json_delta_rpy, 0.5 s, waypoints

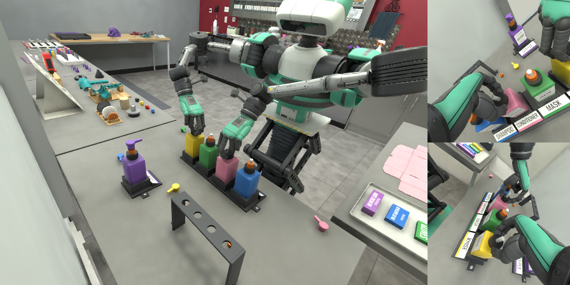R 431 -176 152, -1 -1 -100, 16 99 -1, 27, tips 14 26 124, 24 69 125, 7 68 125, -10 40 60, -21 40 54. L 434 13 150, 0 1 -100, -100 4 0, 27, tips 16 -25 124, 23 -67 125, 6 -68 125, -10 -40 60, -21 -40 54. Base. Camera 901 392 561, -61 -59 -53, -73 68 8

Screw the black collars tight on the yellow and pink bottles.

{"right": {"position": {"x": -1.2, "y": 0.7, "z": 0.1}, "rotation": {"roll": 0.5, "pitch": -0.5, "yaw": -45.8}, "grip": 0.13, "thumb": {"thumb_x": 3.0, "thumb_y": 21.2, "thumb_z": -6.1}, "index": {"index_x": -1.5, "index_y": -11.1, "index_z": -2.9}, "middle": {"middle_x": -0.5, "middle_y": -11.3, "middle_z": -3.8}, "ring": {"ring_x": 0.0, "ring_y": 1.5, "ring_z": -2.8}, "little": {"little_x": 0.0, "little_y": 0.7, "little_z": -2.3}}, "left": {"position": {"x": 1.0, "y": 0.3, "z": -0.7}, "rotation": {"roll": -0.8, "pitch": 0.2, "yaw": -45.2}, "grip": 0.13, "thumb": {"thumb_x": -1.1, "thumb_y": -19.0, "thumb_z": -5.0}, "index": {"index_x": -0.9, "index_y": 7.2, "index_z": -1.6}, "middle": {"middle_x": -0.1, "middle_y": 9.3, "middle_z": -3.3}, "ring": {"ring_x": 0.0, "ring_y": -1.0, "ring_z": -2.5}, "little": {"little_x": -0.1, "little_y": -1.0, "little_z": -2.4}}, "base": {"forward": -0.1, "left": 0.0, "turn_left": 0.0}}
